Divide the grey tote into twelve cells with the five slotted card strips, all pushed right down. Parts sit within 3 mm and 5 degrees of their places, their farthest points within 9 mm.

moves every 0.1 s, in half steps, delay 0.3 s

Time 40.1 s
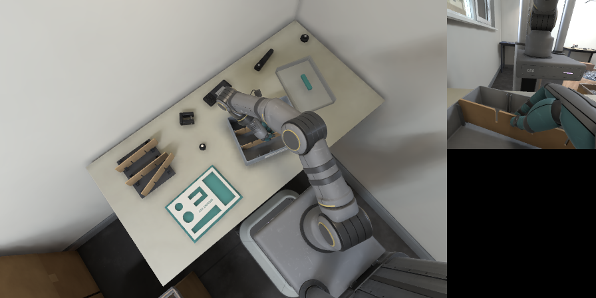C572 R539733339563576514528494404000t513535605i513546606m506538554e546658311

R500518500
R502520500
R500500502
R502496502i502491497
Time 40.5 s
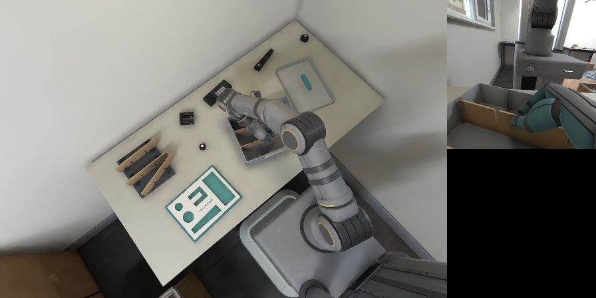C572 R539735339563576514528494404000t514535605i514546606m505538554e546660312

hold
R502500500
hold
hold
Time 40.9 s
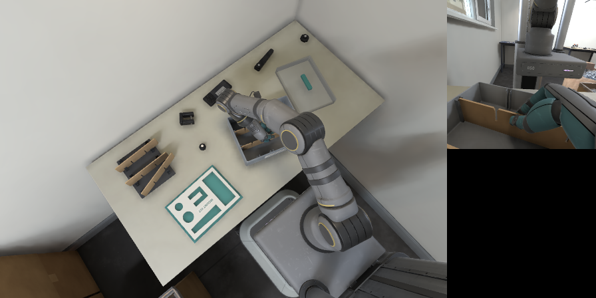C572 R539735339563576514528494404000t515536604i514546606m506538554e546660312

Rt500506498i501492497
R502498500t500502499i500496499
Rt500499500i500501500
Ri500501500
Rt500498500i500502500
Rt500498500i500503500
R500498502t499496499i499509500
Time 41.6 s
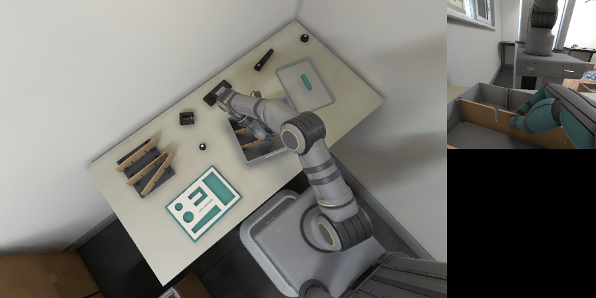C572 R539735339563576514528494404000t515534605i514547606m505538554e546659311

R500494502t499494500i499509499m500499504
R500484500t498496500i499504498m500499506
R498474500i499500499m500498504
R488462495500490500500m500499503
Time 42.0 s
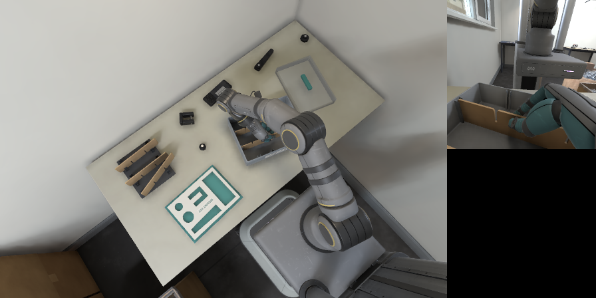C572 R539735339563576514528494404001t515531604i514550607m506538554e546659312

R472458495500478498500m500500502
R452462490500460498500i500499500
R437470487502448496500i500499500m500500502
R429480483502440496500m500500502
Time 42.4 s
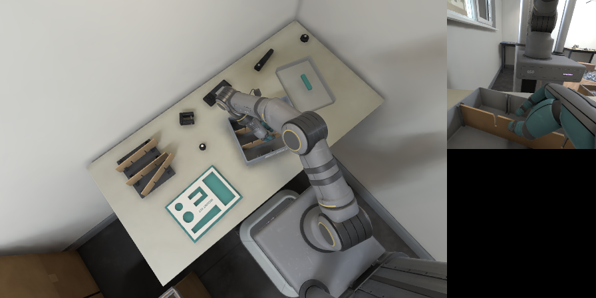C572 R538730339563576515530494405004t513528605i513552605m506536559e546657311

R425486483504438496500
R425490483504438496500
R427492483506438496500
R427492483506438496500
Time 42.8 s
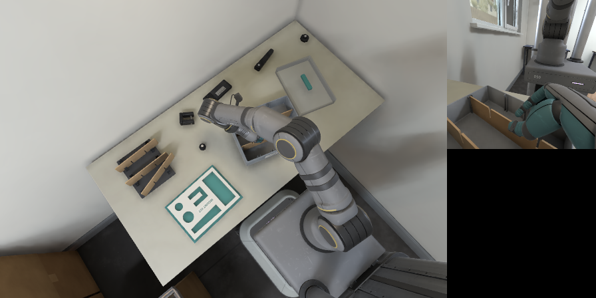C572 R527725337557575534557494418003t513528605i513551605m506536562e541654305

R429494485508436498500
R427494485508436498500
R429496487508436498500
R429496487506438498500
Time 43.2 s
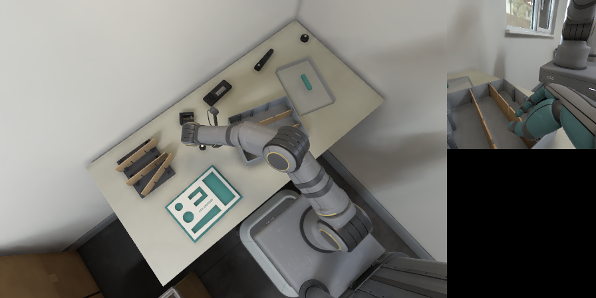C572 R514724335542572556583495445003t513528605i513551605m506536562e534652299

R431498487506438500500
R429496487506438502500
R433498487506442502500
R454498492504458502500
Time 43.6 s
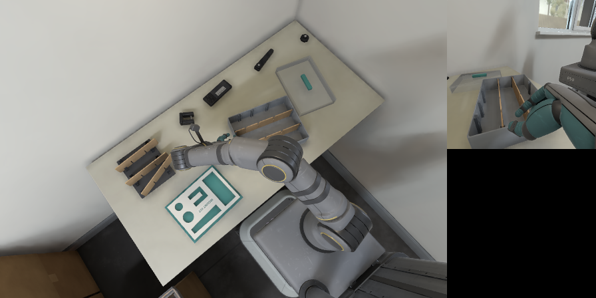C572 R502723334521569569597495475003t513528605i513551605m506536562e530650292

hold
R496498500
hold
hold
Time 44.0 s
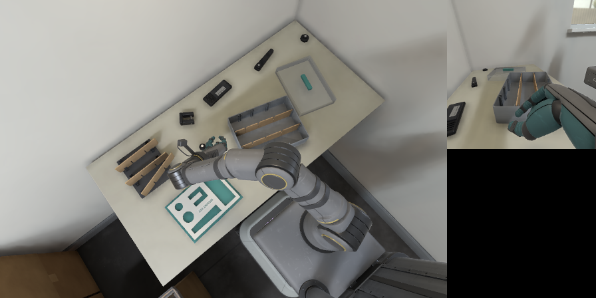C572 R489723331495567574599496510003t513528605i513551605m506536562e528648288

R476500497502480500500
R452498494504458500500
R430498491504440500500
R428498491504438502500
R428500491502436502500
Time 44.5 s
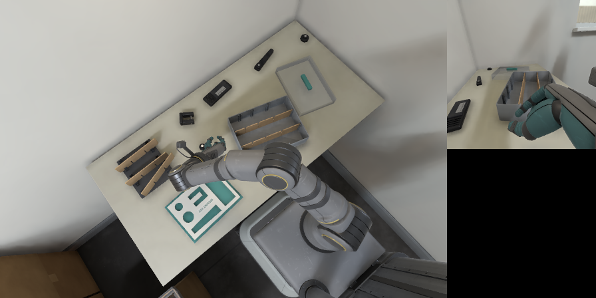C572 R487722331490566574599497517003t513528605i513551605m506536562e528647287

R428500491500436502500
R428500493498436502500
R428498495498438502500
R428500495498438500500
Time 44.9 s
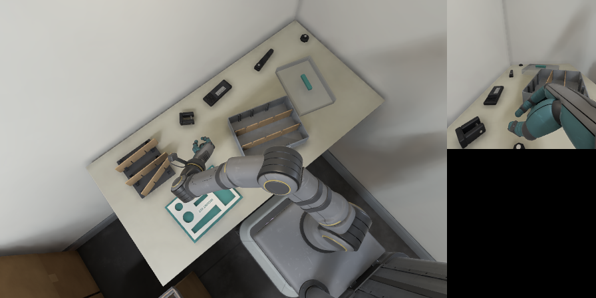C572 R473722329463564567586496551003t513528605i513551605m506536562e528645284

R428500495498436500500
R428502495496436498500
R428502495496436498500
R426502497496438498500
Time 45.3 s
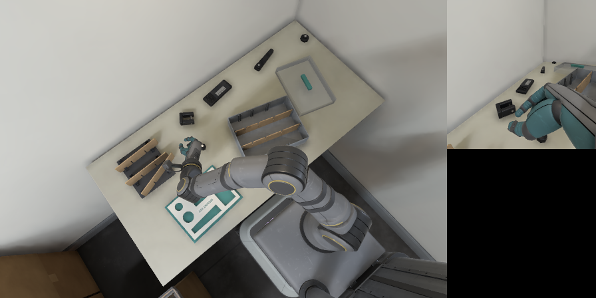C572 R461722328443565551564497576003t513528605i513551605m506536562e530643284

R424502497498436498500
R424504497498436498500
R424504497498436498500
R422506497498438498500
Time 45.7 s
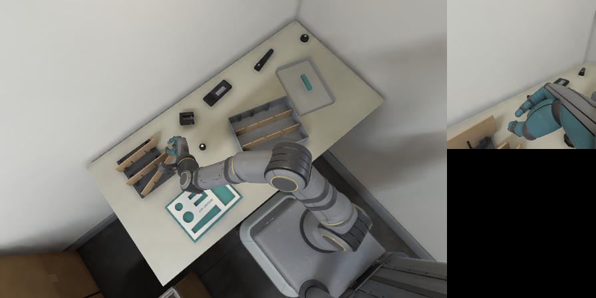C572 R446723325429567521527498596003t513528605i513551605m506536562e532642286

R422508497498438498500
R420510496498438498500
R424510499498438500500
R430510499498444500500
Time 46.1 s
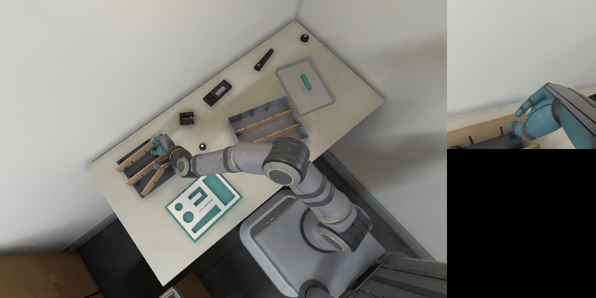C572 R432724323427568493489498599003t513528605i513551605m506536562e532645290

R440510499498452502500
R456508500498466502500
R472504501498478502500
R486500503
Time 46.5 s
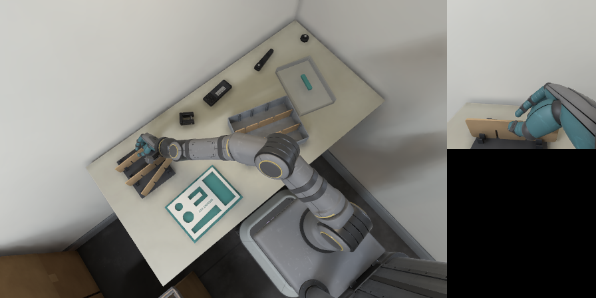C572 R420726322435569468455500589003t513528605i513551605m506536562e529655295

hold
hold
hold
hold
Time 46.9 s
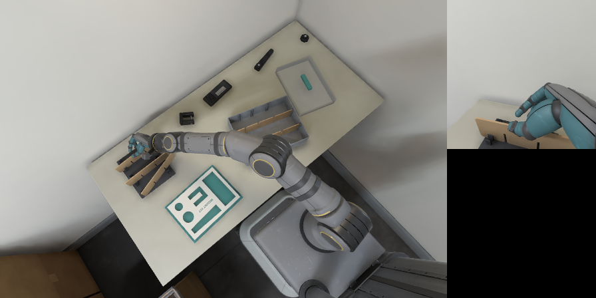C572 R415727321440569459444500583003t513528605i513551605m506536562e526663297

R502500500
R502502498500498500500
R502504496498496502500
R502510496
R502516498
R502520500
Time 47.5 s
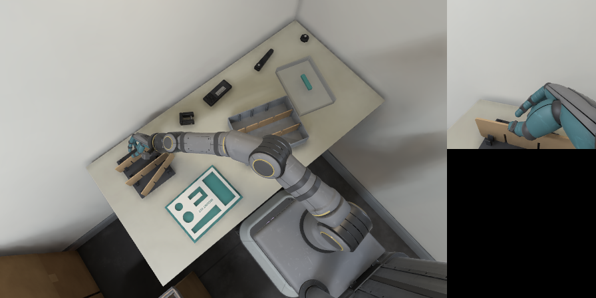C572 R415728321440569459444500583003t513528605i513551605m506536562e526663298

R502520502
R502518502
R500514500
hold
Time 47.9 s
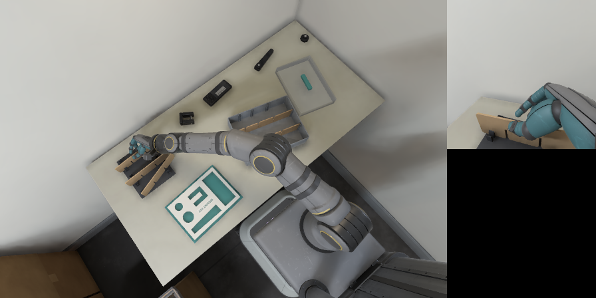C572 R415731321440568458442500582003t513528605i513551605m506536562e527666299

hold
R502500500
Rt500503500i501497500
Rt500505500i501495500
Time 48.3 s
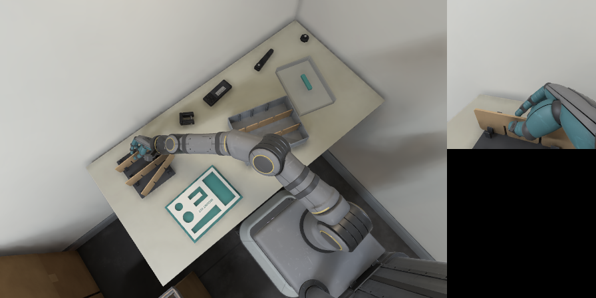C572 R415733321440568458442500582003t513528605i513551605m506536562e527668300

Rt500505500i501495500
Rt500505500i500495500
Rt499505500i500495500
R502494500t500502499i500498499
R502488500t500504498i501495498m500501498
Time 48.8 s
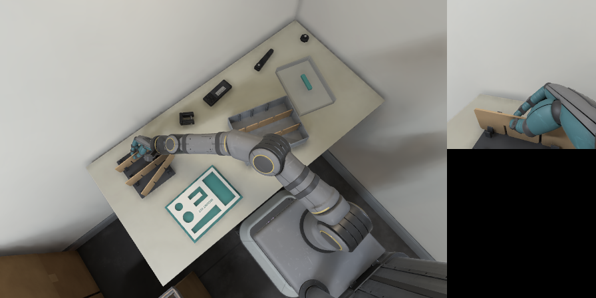C572 R415733321440568458442500582000t513532605i514547606m506536562e527668300

R500478500i501496498m500500498
R500468502i501499499m500500497
R500454502t501506498i500500499
R502444502i500500499m500500498
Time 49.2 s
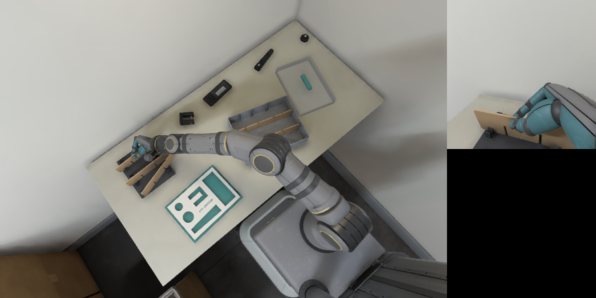C572 R415732321440568458442500582000t513532605i514543605m506537561e527667300

R502436500
R502436500
R500444500
R502458502
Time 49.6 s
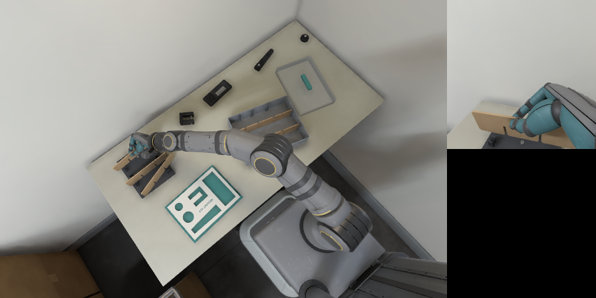C572 R415724321440568458442500582000t513532605i514543605m506536558e527663298

R502476500
hold
hold
hold
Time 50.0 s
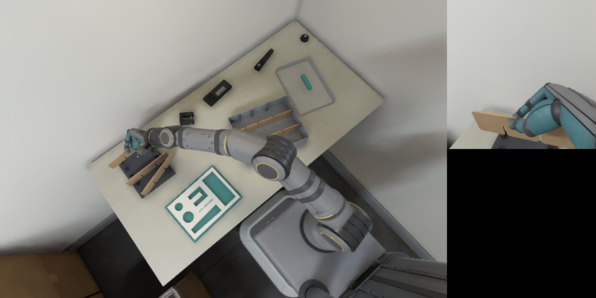C572 R415716321440568458442500582000t513532605i514543605m506536558e528656295

R510498502500504500500
R520496505500510500500
R542494508500522500500
R562494511500532500500
R585492514500544500500
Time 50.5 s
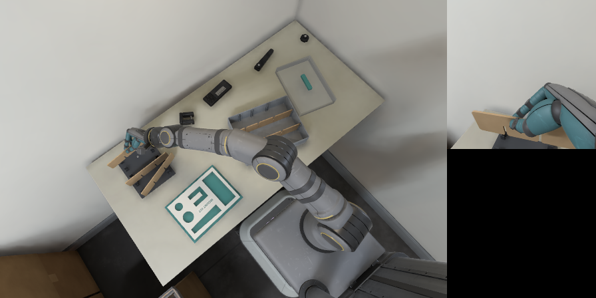C572 R415715321440568458443500582000t513532605i514543605m506536558e528655294

R601492517500552500500e547424470
R611492517500556498500e544428460
R613492517500558498500t502507498i500499499m500501499
R615494517500560498500t502508498i500499499
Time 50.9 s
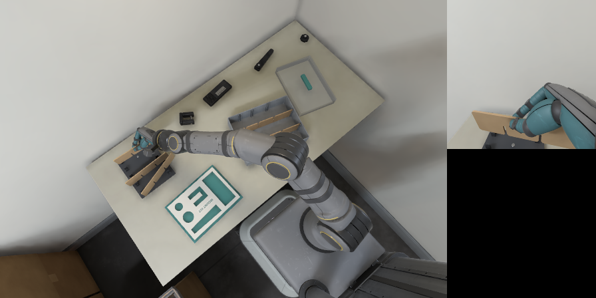C572 R424714322433568468457500590000t513532605i514543605m506536558e533647293

R613496517500560500500i500498498m500500498
R613498517500560500500t501509497i500498498m500500498
R611498519500560498500t501508497i500498498m500500498
R609498519498560498500i500498498
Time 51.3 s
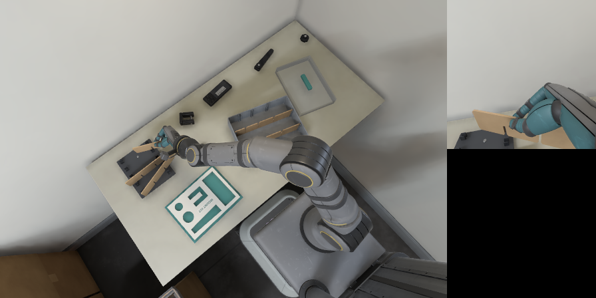C572 R443713326427568492490500599000t513532605i514543605m506537557e541635286

R609498517498560498500i500497498m500500499
R609500519498560500500
R607502517500562500500
R607504519500562500500
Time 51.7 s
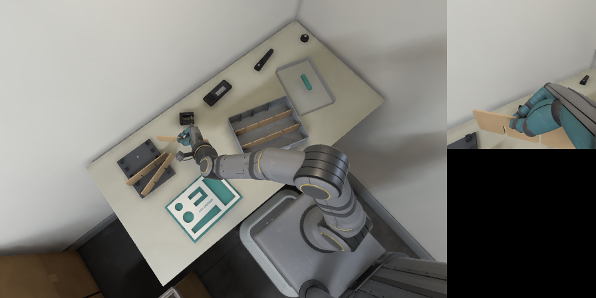C572 R462712329429568518525500597000t513532605i514543605m506537555e545629279

R605506519500562500500
R605506519498560500500
R605508519498560500500
R605510519498560500500
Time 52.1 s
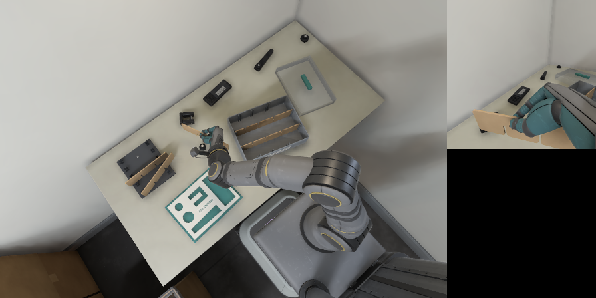C572 R481713333439568542557501582000t513532604i514543605m506537555e548626276

R603514521500558500500
R591514520500554500500
R579514518500546500500
R555510512500534500500t501507498i500499499
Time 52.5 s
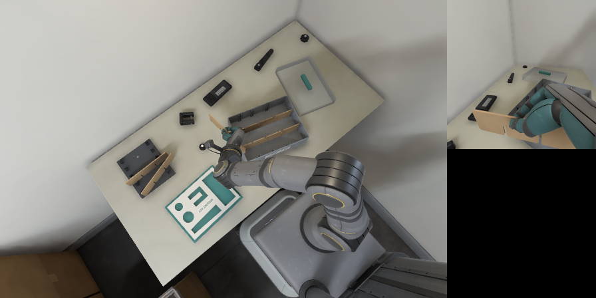C572 R500714336457568560582502557000t513532604i514543605m506537555e549626276

R538508508500522500500t501505498i500500499m500500501
R520504505i500500499
Rt501506498i500500499m500500502
Ri500500499
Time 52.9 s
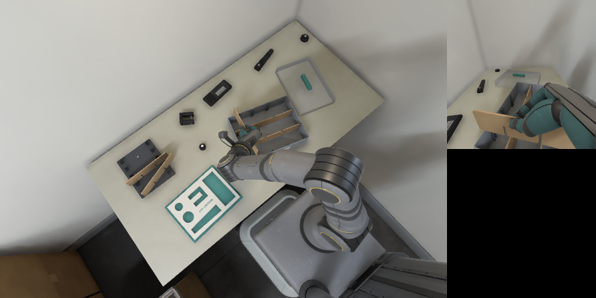C572 R515716339476568569595502531000t513532604i514543605m506537555e549627278

hold
hold
R502504502498502498500
R504508502496502498500
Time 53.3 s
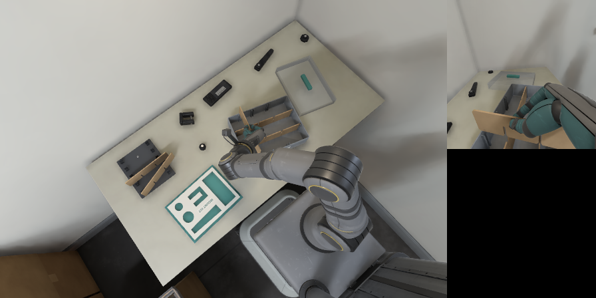C572 R518717340479568571596502527000t513531604i514543605m506537557e549627278

R504512502
R502512502
R500512502
R500514502
R500518502
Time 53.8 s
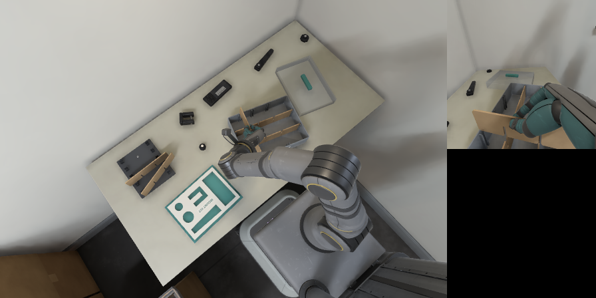C572 R518718340481569570597501526000t513531604i514543605m506537557e548627279

R502520500
hold
R502508500
hold
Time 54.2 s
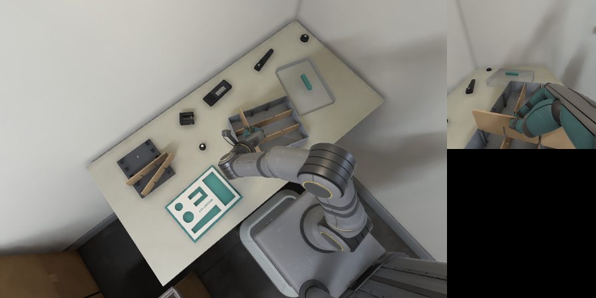C572 R518721340480569570597501526000t513532604i514543605m506537557e547629280

hold
hold
hold
R500504502
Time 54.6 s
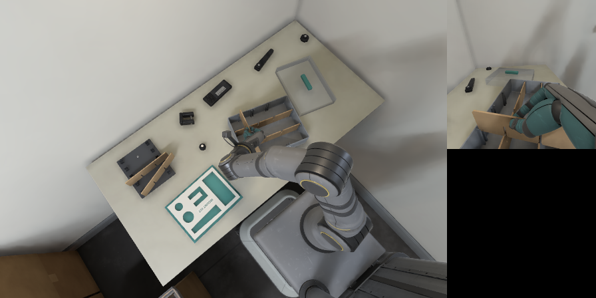C572 R518723340480569570597501526000t513532604i514543605m506537557e546629281

R500508502
R500512502
R502514500
R502514500
R502514500
R500514500
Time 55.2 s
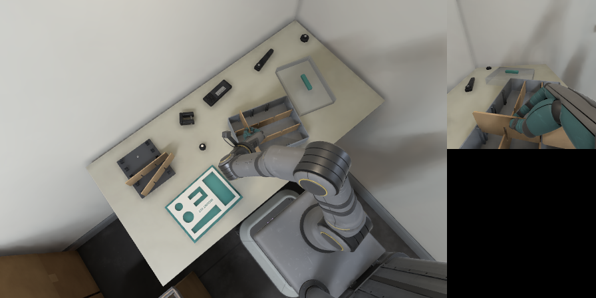C572 R518724340480569570597501526000t513532604i514543605m506537557e545630282

R500514502t501507498i500499499
R500514502
R500514502
R500514500
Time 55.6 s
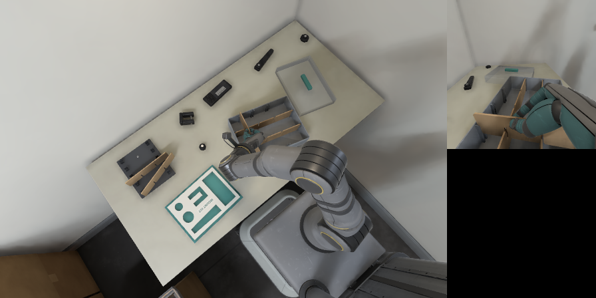C572 R518726340481569569597501526000t513532604i514543605m506537556e544631283

R500516502
R500516502t501506498i500500499
R500514502i500500499
R500514500i500500499
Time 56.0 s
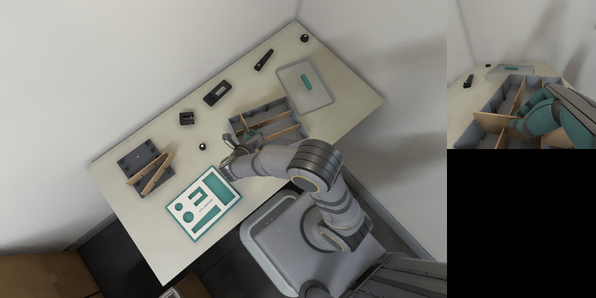C572 R518728340480569570597501526000t513532604i514543605m506537557e543633284

R502514500i500500499
R502514500
R502514502
R500514502
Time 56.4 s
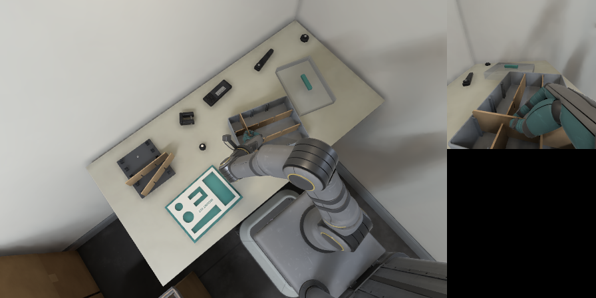C572 R518731340480569570597501526000t513532604i514543605m506537557e541634285

R500516502
R500516500
R500514502
R500516502
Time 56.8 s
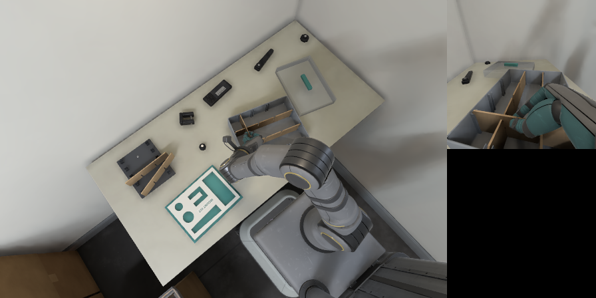C572 R518734340480569570597501526000t513532604i514543605m506537557e540636286

R500518502
R500522502i500499499
R500526502t499506498i501497498
R500500502t499507498i501496498m500500501
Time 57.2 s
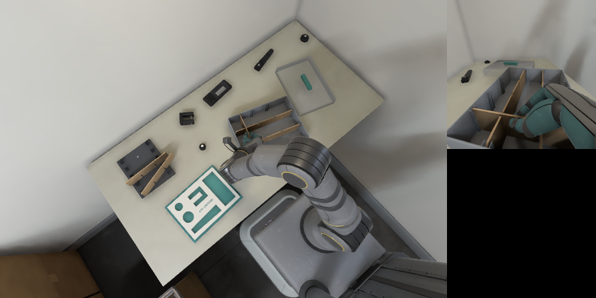C572 R518735340480569570597501526000t514532604i514543605m506537556e539637287

Ri501497498m499500500
Ri500497498
Ri500497498m500500499
hold
